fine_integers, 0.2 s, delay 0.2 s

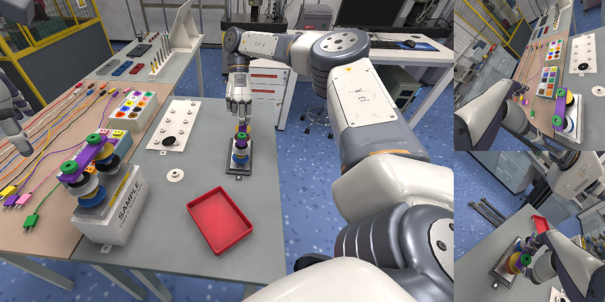R 542 -418 139, 0 -1 -100, -82 57 -1, 29, tips 15 25 124, 24 69 126, 6 69 125, -10 40 65, -22 39 59. L 524 63 328, 0 0 -100, -100 0 0, 96, tips 15 12 123, 21 -106 124, 4 -106 125, -13 -107 122, -28 -104 102. Base. Head -36 45. Camera 117 -48 538, 58 -42 -70, -58 -81 0
54152,-41765,13915,14512,-27796,138,2891,1527,2509,12383,2406,6913,12565,601,6887,12490,-960,4047,6548,-2158,3922,5892,52417,6320,32809,22213,-22210,8,9600,1510,1198,12309,2107,-10567,12423,399,-10621,12529,-1252,-10687,12155,-2813,-10440,10220,0,0,0,-6217,7771

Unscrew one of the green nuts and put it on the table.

53976,-41814,13906,288,-31379,37,2910,1536,2487,12385,2403,6906,12566,599,6894,12487,-964,4047,6506,-2137,3925,5899,52384,6319,32815,22216,-22215,7,9600,1510,1198,12309,2107,-10567,12423,399,-10621,12529,-1252,-10687,12155,-2813,-10440,10220,-8,-6,3,-6214,7771
